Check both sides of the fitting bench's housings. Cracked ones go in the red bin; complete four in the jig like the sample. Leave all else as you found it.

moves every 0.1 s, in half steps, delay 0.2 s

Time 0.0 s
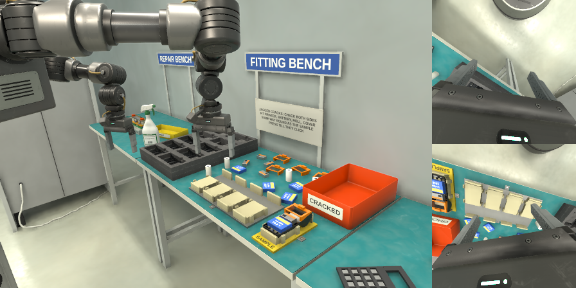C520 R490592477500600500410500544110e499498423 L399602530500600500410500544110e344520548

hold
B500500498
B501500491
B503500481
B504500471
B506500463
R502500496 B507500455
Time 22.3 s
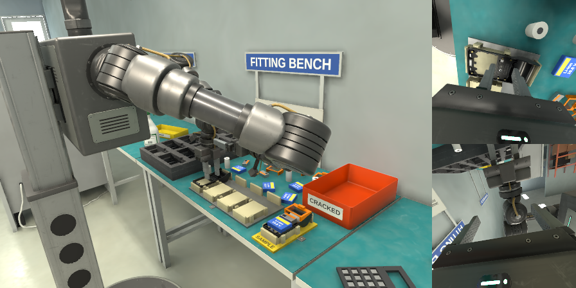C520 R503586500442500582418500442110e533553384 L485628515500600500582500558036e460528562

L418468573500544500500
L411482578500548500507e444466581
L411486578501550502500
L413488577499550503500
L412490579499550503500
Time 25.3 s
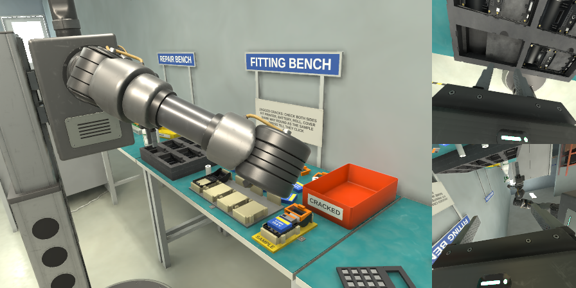C520 R500586478455500589411500455110e508553355 L420615573500600500553500415043e387517612

B463503421
R499500498 B463503420
B463503420
B463503421
B465503425
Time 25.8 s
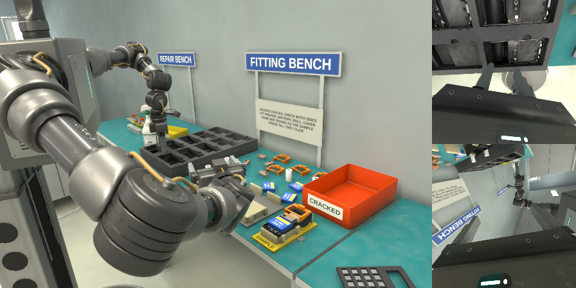C520 R484586439482500598402500482110e456553319 L435615553500600500527500404043e415517600

B467503429
B470502436
B473502445
B478502454
B483501464
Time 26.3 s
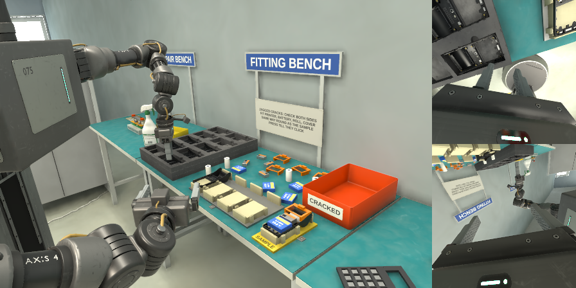C520 R461586409509500600400500509110e405553301 L444615532500600500501500400043e435517583

L501500502 B488501476
R504500502 B493501486
R503500505 L499500503 B500501494
B510501499
B522501499
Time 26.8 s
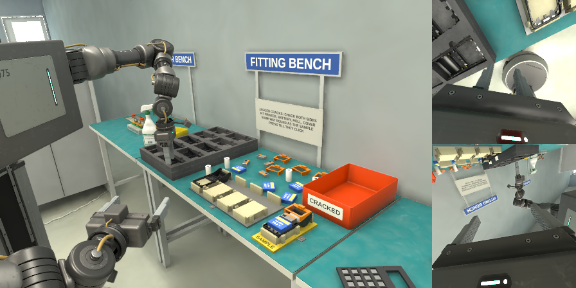C520 R450586400519500598402500519110e388553298 L445615524500600500491500400043e440517577

B535500497
B546500495
B554500496
B560500498
B564500498
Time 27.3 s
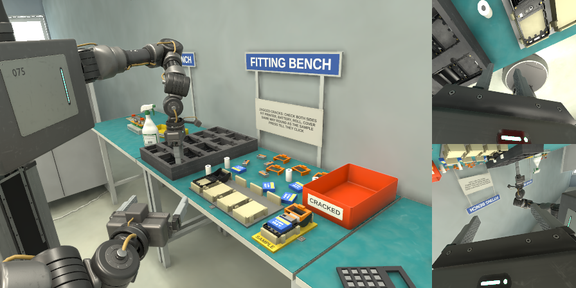C520 R466586397519500598402500519110e408553295 L461615521500600500491500400043e459517574

B566500498
B565500498
B562500498
B555500498
B548500499
